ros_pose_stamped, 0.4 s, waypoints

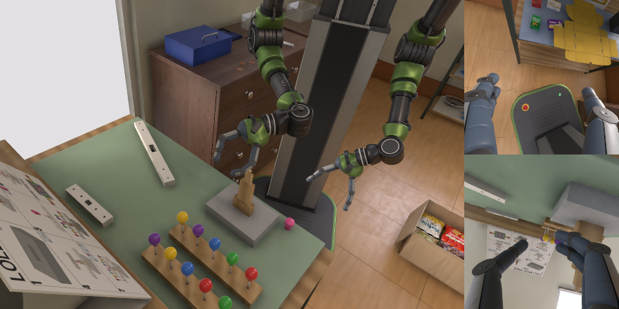R 465 -229 897, 79 -37 -49, 22 91 -34, 43, tips 0 -30 145, 12 29 146, -12 30 147. L 254 83 705, 44 -33 -83, -38 -91 16, 126, tips 0 75 145, 12 -74 147, -12 -74 147. Base. Camera 1063 -89 1455, -74 -16 -65, -29 95 10
right_pose: {position: {x: 0.4645, y: -0.2289, z: 0.8971}, orientation: {x: 0.018, y: 0.862, z: -0.208, w: 0.461}}
right_gripper: {position: 0.0429}
right_thumb: {thumb_x: 0.0000, thumb_y: -0.0304, thumb_z: 0.1453}
right_index: {index_x: 0.0115, index_y: 0.0294, index_z: 0.1465}
right_middle: {middle_x: -0.0115, middle_y: 0.0297, middle_z: 0.1465}
left_pose: {position: {x: 0.2544, y: 0.0828, z: 0.7054}, orientation: {x: 0.943, y: -0.165, z: 0.257, w: 0.130}}
left_gripper: {position: 0.1261}
left_thumb: {thumb_x: 0.0000, thumb_y: 0.0752, thumb_z: 0.1454}
left_index: {index_x: 0.0115, index_y: -0.0741, index_z: 0.1465}
left_middle: {middle_x: -0.0115, middle_y: -0.0741, middle_z: 0.1465}
base: {forward: 0.0000, left: 0.0000, turn_left: 0.000}

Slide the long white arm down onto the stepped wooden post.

right_pose: {position: {x: 0.4438, y: -0.3115, z: 0.8866}, orientation: {x: -0.107, y: 0.932, z: -0.216, w: 0.270}}
right_gripper: {position: 0.0426}
right_thumb: {thumb_x: 0.0000, thumb_y: -0.0310, thumb_z: 0.1453}
right_index: {index_x: 0.0115, index_y: 0.0294, index_z: 0.1466}
right_middle: {middle_x: -0.0115, middle_y: 0.0297, middle_z: 0.1467}
base: {forward: 0.0001, left: -0.0001, turn_left: 0.000}
